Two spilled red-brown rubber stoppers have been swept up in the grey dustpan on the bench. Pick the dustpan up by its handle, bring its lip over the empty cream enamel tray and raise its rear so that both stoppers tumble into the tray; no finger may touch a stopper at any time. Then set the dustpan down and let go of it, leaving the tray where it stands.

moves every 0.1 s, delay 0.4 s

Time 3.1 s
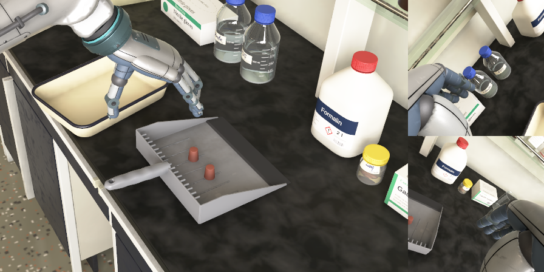C540 R489627413499600500596501528093t515490622i521603619m504605623r487605619l472601598e404598348 L458614534501600500404501472093t515510622i521397619m504395623r487394619l472398598e387636549

hold
Rt507504501i500503499m500501500
Rt534523501i501509496m500510498r500504498
Rt556553489i503523487m500522492r498514493l497504497
Rt553579469i505530479m500532485r497523486l494509493
Rt518588454i504527478m501530481r496529478l491515487
Rt487569459i503515485m501520485r497521483l491515485
Rt479538477i501504496m500513488r498512489l495506493
Ri500497503r499505494l498503496
Rt495503500i499484512m500495504r500499500l500499500
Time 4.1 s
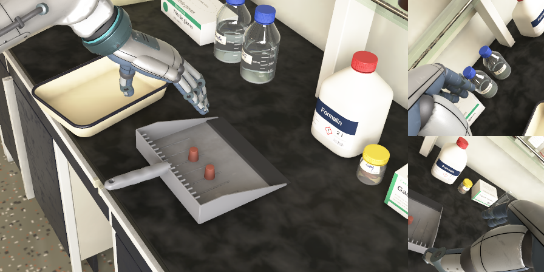C540 R489627413499600500596501528066t577550606i525629604m504631613r485623610l468608594e404598348 L458614534501600500404501472093t515510622i521397619m504395623r487394619l472398598e387636549

Rt502497503i498467516m500473516r501484511l501493506
Rt504495504i497458511m500456518r502464517l503478513
Rt505495504i498468505m500458511r503457514l504469512
Rt503498501m500472503r502465505l505468506
Rt502499500i500492499m500487500r501480500l503478500
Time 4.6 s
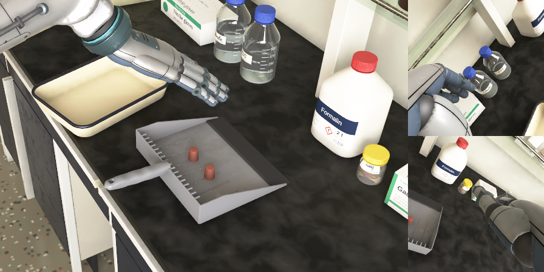C540 R489627413499600500596501528024t559602575i526634599m504647600r483640595l461618584e404598348 L458614534501600500404501472093t515510622i521397619m504395623r487394619l472398598e387636549

Rt502498501m500492499r501490499
Ri500497499
R500502500500501500500t500498501
R501509502499504502500
R501520504498509505500e509504508
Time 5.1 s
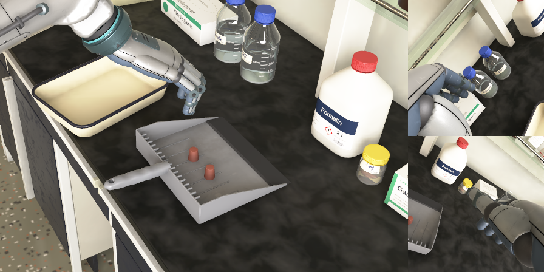C540 R489627413499600500596501528000t564597579i523590611m504597617r486590611l467579596e404598348 L458614534501600500404501472093t515510622i521397619m504395623r487394619l472398598e387636549

R502532508496515506500e516508512
R502542510495520507500e520511517
R501550513493526506500e523514522
R499553515493530502500e524518525
R497554518493532498500e524521527
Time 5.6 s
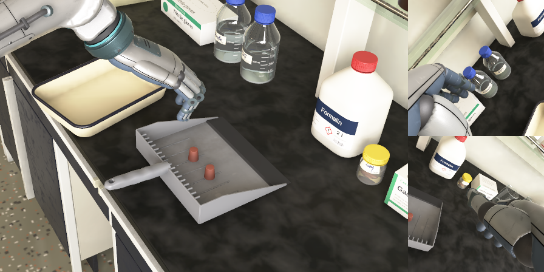C540 R489633414495600498598506519000t564595580i523588610m504593616r487587611l467577596e407600351 L458614534501600500404501472093t515510622i521397619m504395623r487394619l472398598e387636549

R496552520495532493500e524524529
R494548523497531488500e522526530
R492543525499529485500e519527530
R491535525501525483500e515526528
R490529523503521483500e511523524
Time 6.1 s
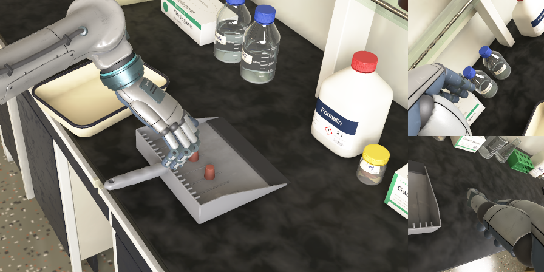C540 R489660421488599492594509466000t564595580i523588610m504593616r487587611l467577596e420610364 L458614534501600500404501472093t515510622i521397619m504395623r487394619l472398598e387636549

R490522520504517485500e508520520
R492515516504512488500e505514515
R494509510502507492500e503510510
R497504504501503497500
hold
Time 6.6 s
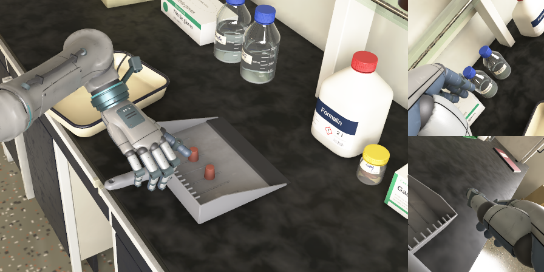C540 R485679433510599494568488428000t564595580i523588610m504593616r487587611l467577596e426621376 L458614534501600500404501472093t515510622i521397619m504395623r487394619l472398598e388636549

hold
R502512497497501498500i499493499m500492499r500492499l501493500
R503525496494502496500i499485497m500483497r501484497l502487498
R502530497493502496500i499485497m500484496r501485496l502487498
R501528498493501495500i499486496m501484495r501485495l502488496
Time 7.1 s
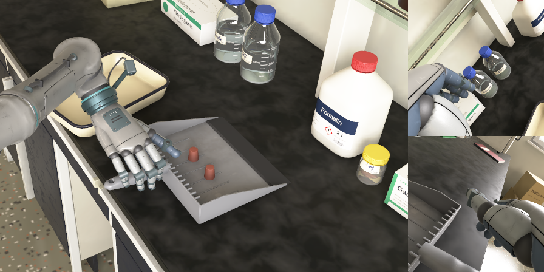C540 R483684438522597496557484419000t564595580i523588610m504593616r487587611l467577596e428626380 L458614534501600500404501472093t515510622i521397619m504395623r487394619l472398598e388636549

R500523499494501496500i499486494m501485493r501486494l502489495
R500518501496501497500i500487493m500486493r501486493l502489494
R499514502498501498500i500488493m500487492r500487492l501490494
R499510502498500499500i500489492m500488491r500488491l501490493
R499507501i499488491m500487490r500488490l501491492
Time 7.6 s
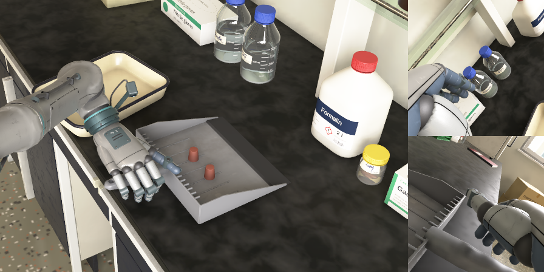C540 R484696436528595484553471420000t564595580i522571606m505573612r488568606l469561593e429631387 L458614534501600500404501472093t515510622i521397619m504395623r487394619l472398598e388636549

R499505501500500500500i500488490m500487488r501488489l502490491
R499505501i499488488m500487487r501488487l501490490
Ri500489486m500488485r500489486l501491489
R499504500i500501500m500501500r500501500l500501500
Ri500500499m500500499r500500499l500501500
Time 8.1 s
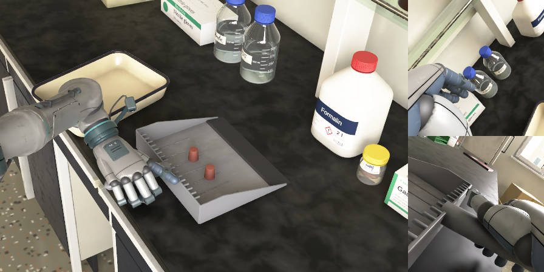C540 R484702436531593481551467421000t564595579i522553595m505554600r488550595l471547584e429634390 L458614534501600500404501472093t515510622i521397619m504395623r487394619l472398598e388636549

Ri500500498m500500498r500500499l500500499
Ri500499497m500499496r500499497l500500499
Ri500498495m500498495r500499496l500499498
Ri500498495m500498495r500499496l500499498
Ri500498494m500498493r500498494
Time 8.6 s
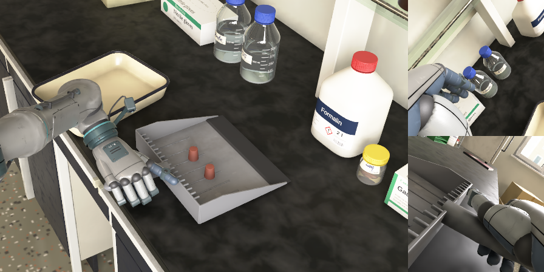C540 R484702436531593482551467421000t564596579i521543586m505543589r489540584l473539575e429634390 L458614534501600500404501472093t515510622i521397619m504395623r487394619l472398598e388636549

R500500500499500500500t500500501i500498494m500498493r500498494l500499497
R500496501i500498494m500499493r500499494l500499497
R500490501500501499500m500499493r500499494
R500482500501501498500m500499494l500499498
R500478500502501497500i500499496l500499498
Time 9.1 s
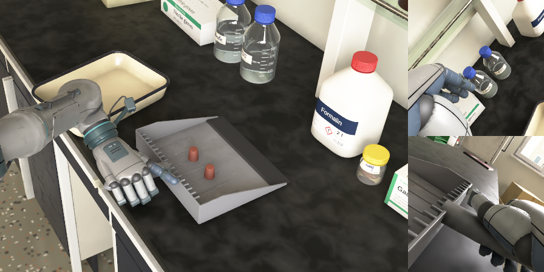C540 R484702436531593482551467421000t564596579i521542582m505540579r489537577l473537572e429634390 L458614534501600500404501472093t515510622i521397619m504395623r487394619l472398598e388636549

R501475501502501496500i500499497m500500497r500500498l500500499
R501476501502501496500i500499496m500500497r500500498
R501480500502501497500m500500496r500500497l500500499
R500485500502501497500
R500490500i501499495m500500495r500500497
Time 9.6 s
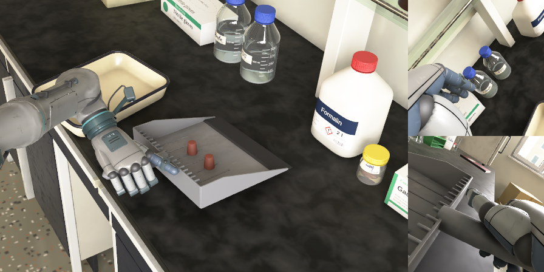C540 R484693437534592482549467419000t564596580i521540581m505537576r489535573l473536568e428629389 L458614534501600500404501472093t515510622i521397619m504395623r487394619l472398598e388636549

R500495500i501498493m500499493r500499494l500499497
R500498500501500499500
Rm500500493
Ri500499493m500500493r500500494l500500497
Ri500499493m500500493l500500497
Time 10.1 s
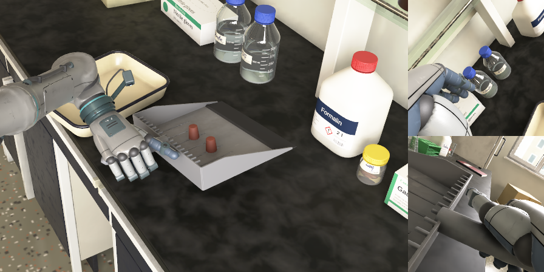C540 R485686437536592483547466418000t564596580i522539580m505536575r489534571l473536567e427625389 L458614534501600500404501472093t515510622i521397619m504395623r487394619l472398598e388636549

R498498499501498498500r500500494
R495496498501496498500i500499493m500500493l500500497e502500489
R492494496501493499500r499500494l500500497e502497482
R489492494501490500500i500499493m500500493
R486490493501486500500l500500497
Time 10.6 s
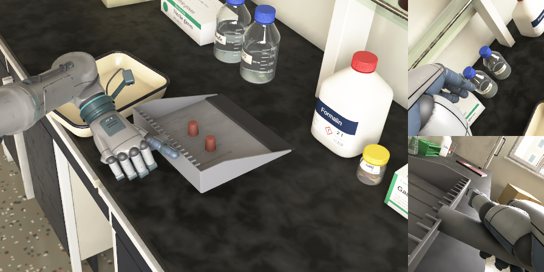C540 R485686437537591484548466419000t564596579i521538579m505534572r489531567l473534565e427624388 L458614534501600500404501472093t515510622i521397619m504395623r487394619l472398598e388636549

R484489493501484500500m500500493r500500494
R484488494500483501500
R485489495500483501500i501499493l499500497
R485489497500483501500m500500493r500500494
R486490498499483502500
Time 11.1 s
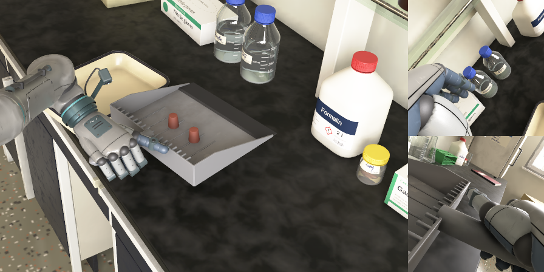C540 R478682434539592492564467431000t564596579i521537578m505533571r489530565l474533564e426621374 L458614534501600500404501472093t515510622i521397619m504395623r487394619l472398598e387636549

R487491500498483503500i500499493l500500497
R488491501498484503500m500500493
R488492503498483503500e495505478
R489492505497483503500i500499492l500500497e496507480
R489494506497484503500
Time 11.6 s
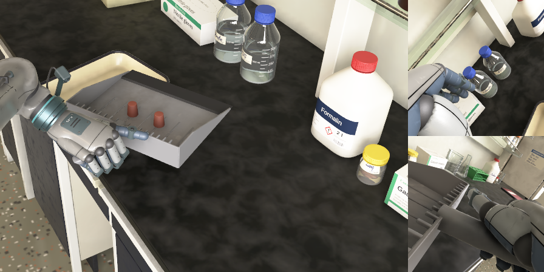C540 R471677433537593501582468453000t564596579i522536577m505533570r489529564l473533563e424618362 L458614534501600500404501472093t515510622i521397619m504395623r487394619l472398598e387636549

R490494507497485503500r500501494
R491495507497486503500m500500493l500500497
R492496507497488502500
R494497505498492502500
R497498504500495501500l500500497
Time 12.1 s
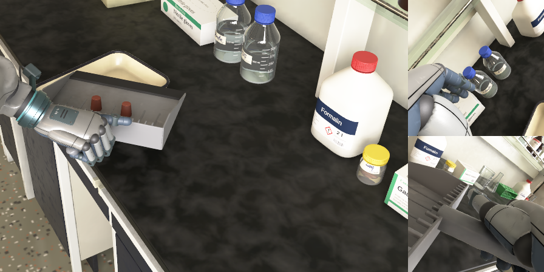C540 R465674435530595504595471486000t564596579i521535577m505532570r489529564l473532561e421620351 L458614534501600500404501472093t515510622i521397619m504395623r487394619l472398598e387636549

R499499502501498501500m500501492
hold
Rl500500497
hold
R499498500
